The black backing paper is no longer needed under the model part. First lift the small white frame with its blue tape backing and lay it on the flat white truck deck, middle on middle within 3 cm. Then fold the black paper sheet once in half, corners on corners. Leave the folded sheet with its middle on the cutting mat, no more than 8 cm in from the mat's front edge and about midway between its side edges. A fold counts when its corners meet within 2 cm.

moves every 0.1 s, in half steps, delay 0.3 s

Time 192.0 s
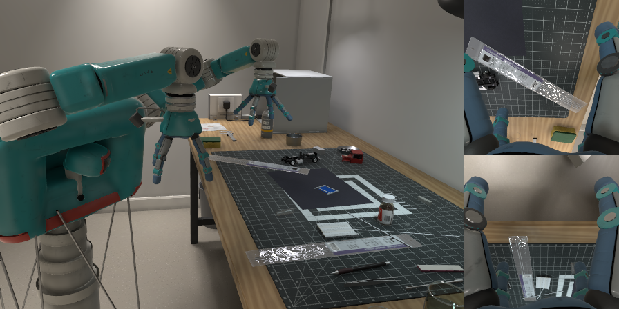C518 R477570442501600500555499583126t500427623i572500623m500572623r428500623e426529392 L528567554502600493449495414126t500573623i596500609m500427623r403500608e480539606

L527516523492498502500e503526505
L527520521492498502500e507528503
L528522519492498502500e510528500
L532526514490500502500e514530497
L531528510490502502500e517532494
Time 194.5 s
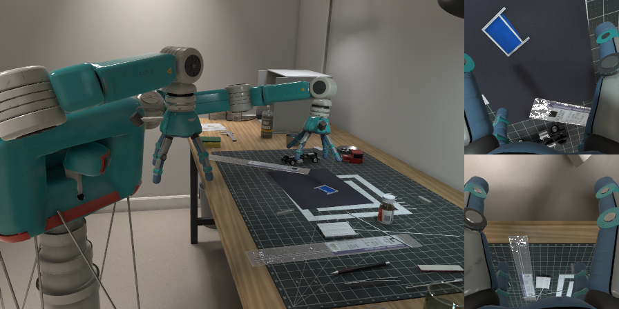C518 R476570443501600500555499583126t500427623i572500623m500572623r428500623e426528392 L568593539491599487425485436126t500573623i596500609m500427623r403500608e508555578

L512476487507508494500e505480476
L512478489507506494500e504478479
L511478492507504494500
L507480494505504495500
L505484497503504495500
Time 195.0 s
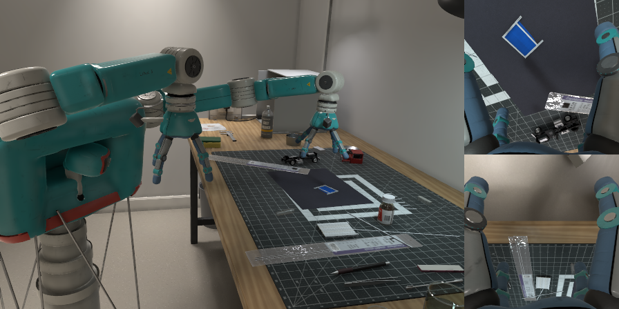C518 R477570442501600500555499583126t500427623i572500623m500572623r428500623e426529392 L572587534496600495419494442126t500573623i596500609m500427623r403500608e511549570

L504486497504502497500
hold
L500494500e498492498
hold
hold
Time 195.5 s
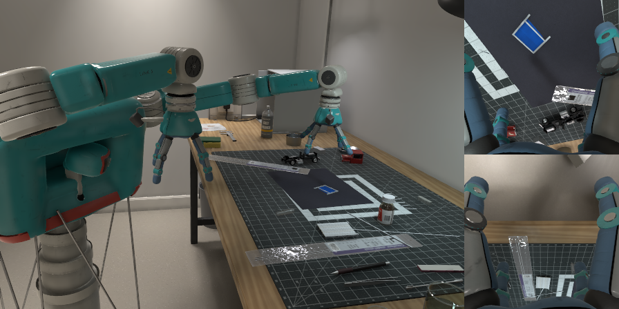C518 R477570443501600500555499583126t500427623i572500623m500572623r428500623e426529392 L575583533500600500417500444126t500573623i596500609m500427623r403500608e512546566

L498496500500502500500
hold
L502504500t500491500m500509500
L506516499t500488500m500512500
L510528498t500489500m500511500
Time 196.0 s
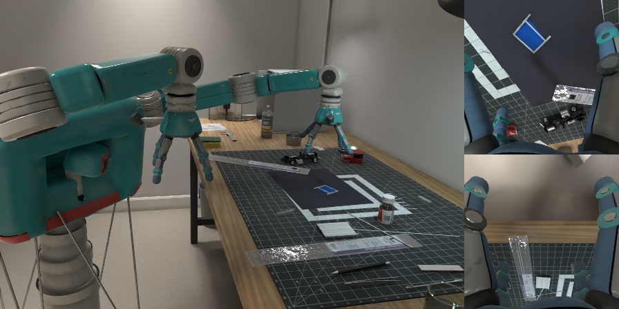C518 R477570443501600500555499583126t500427623i572500623m500572623r428500623e426529392 L575583533500600500417500445126t500573623i596500609m500427623r403500608e512545566

L513536495t500492499m500510499
L512534498t500494500m500511500
L510526498500500498500t500495500m500511500
L506514499t500494500m500512500
Lt500493500m500512498
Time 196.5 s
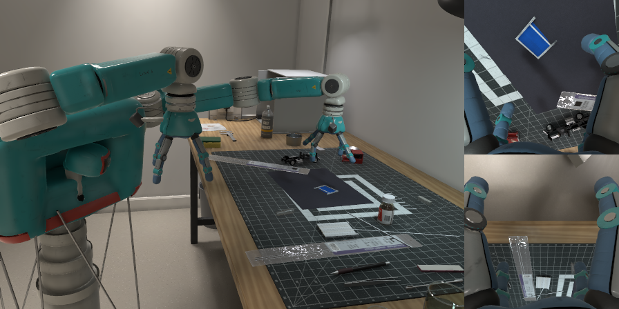C518 R477570442501600500555499583126t500427623i572500623m500572623r428500623e426529392 L577590532499600500417500445102t500558623i596500609m500443623r403500608e513548564

Lt500493500m500512495
Lt500492500m500512491
Lt500492499m500510490
Lt500492497m500504495
Lt500491494m500503496
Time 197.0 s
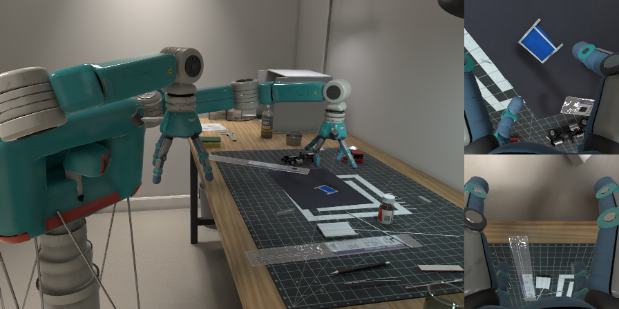C518 R477570443501600500555499583126t500427623i572500623m500572623r428500623e426529392 L579594532500600500417500445074t500549623i596500609m500461620r403500608e514549562

L498494500t500490491
Lt500490493m500504498
Lt500487496i498500502m500515493r502500502
L498496502t500501500i500500499m500499500r501500500
Lt500502497m500496501
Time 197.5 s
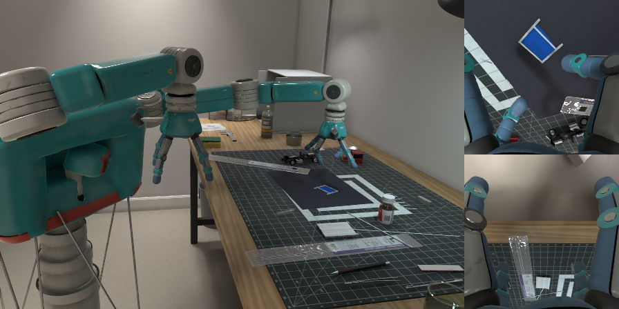C518 R477570443501600500555499583126t500427623i572500623m500572623r428500623e426529392 L579593532500600500417500445051t500534616i596500609m500469611r403500608e514549562

L498500500t500504497r499500499
L500514500i503500497r497500497
L502532500i503500497r497500497
L504550499r497500497
L505560497
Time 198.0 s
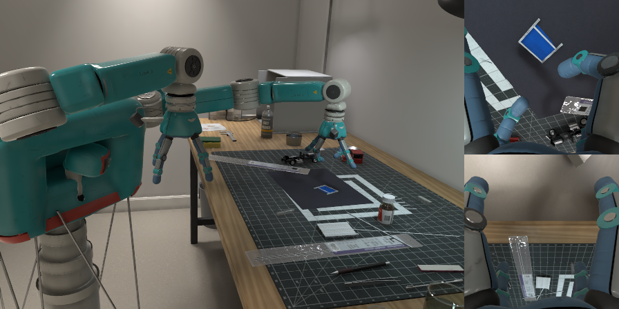C518 R476570443501600500555499583126t500427623i572500623m500572623r428500623e426529392 L579594532500600500417500445047t500531611i593500611m500470611r406500611e514549563

L505558497
L504550499500498500500
L502536502
L500526500
L498522500
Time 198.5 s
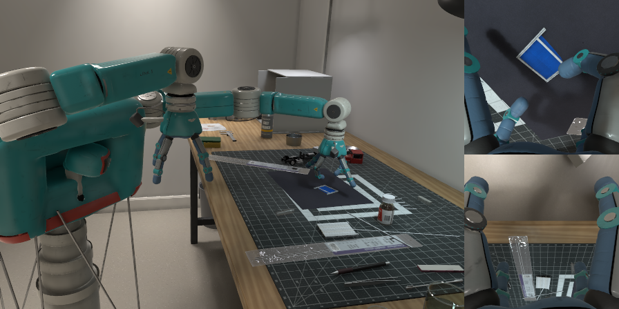C518 R477570442501600500555499583126t500427623i572500623m500572623r428500623e426529392 L580609531500600500417500444048t500531611i593500611m500470611r406500611e514556562

L498518500
L498510500
hold
hold
hold
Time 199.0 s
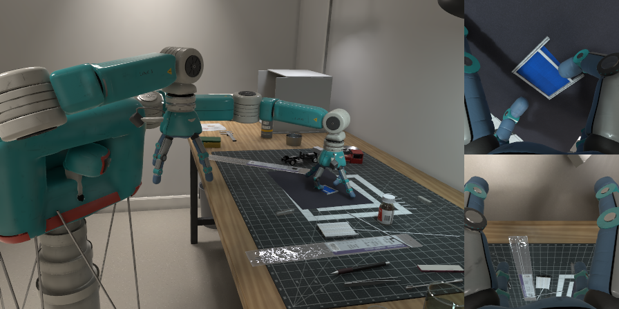C518 R477570443501600500555499583126t500427623i572500623m500572623r428500623e426529392 L581616531500600500417500444048t500531611i593500611m500470611r406500611e515559561

L500498502
L500500502
L498500500
L498500500
L498502500
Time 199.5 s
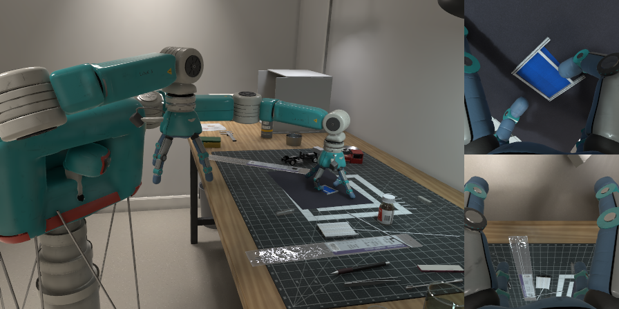C518 R477570443501600500555499583126t500427623i572500623m500572623r428500623e426529392 L581617531500600500417500444048t500531611i593500611m500470611r406500611e515560561

L498502500
L498496500i505500495
Li504500496
Li505500495
Li504500497
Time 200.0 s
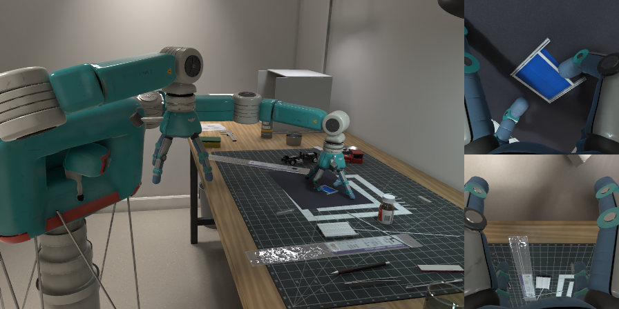C518 R476570443501600500555499583126t500427623i572500623m500572623r428500623e426529392 L581617531500600500417500444048t500531611i593500611m500469611r406500611e515560561

hold
Li502500498
Lt500497500m500503500r497500498
Lt500490500m500510500
Lt500499500i498500501m500503499r499500499
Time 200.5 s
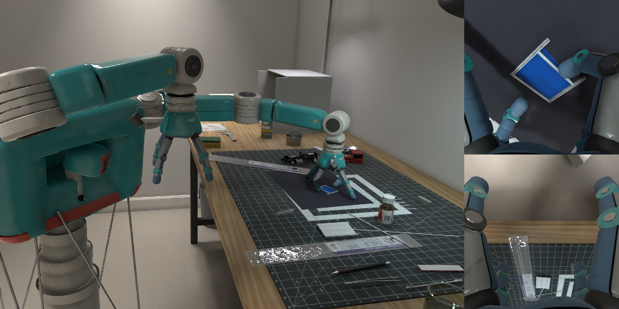C518 R477570443501600500555499583126t500427623i572500623m500572623r428500623e426529392 L581617531500600500417500444048t500531611i596500608m500469611r406500611e515560561

Lt500497500i500500501m500502500r499500499
Lm500501500
Lt500496499i499500501m500504499r501500501
Lt500498500i501500500m500502500r499500499
hold
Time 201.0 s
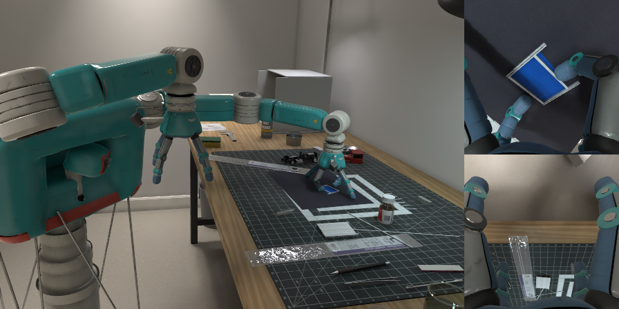C518 R477570443501600500555499583126t500427623i572500623m500572623r428500623e426529392 L581617531500600500417500444039t500526611i595500609m500474611r404500609e515560561

Lt500498499i498500502m500504499r502500501
Lt500501500i500500501m500500501r500500499
Lt500499499i498500501m500503499r501500501
Lt500497499i497500503m500505498r502500502
Li495500504r504500503
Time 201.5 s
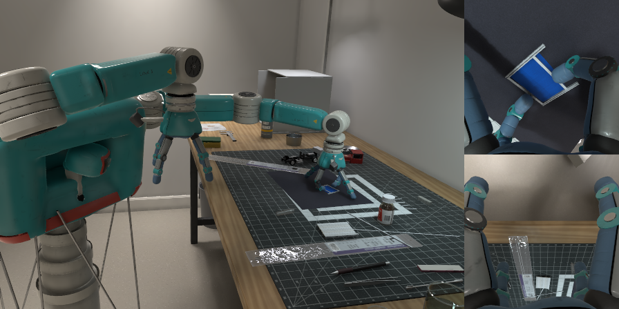C518 R477570443501600500555499583126t500427623i572500623m500572623r428500623e426529392 L581617531500600500417500444032t500523610i595500609m500478610r405500610e515560561

Li495500504r505500504
Lt500496499i495500504m500505498r505500504
Li495500504r505500504
Lr506500504
hold
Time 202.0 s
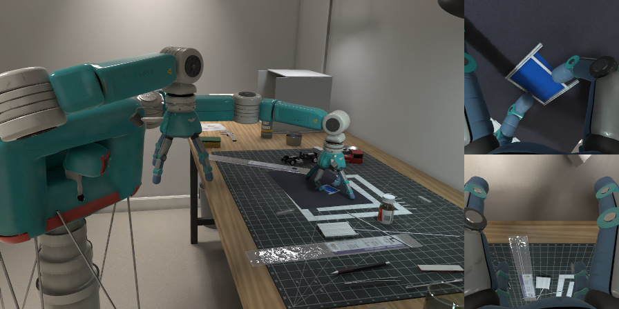C518 R476570442501600500555499583126t500427623i572500623m500572623r428500623e426529392 L581617531500600500417500444032t500523611i592500612m500478610r409500612e515560561

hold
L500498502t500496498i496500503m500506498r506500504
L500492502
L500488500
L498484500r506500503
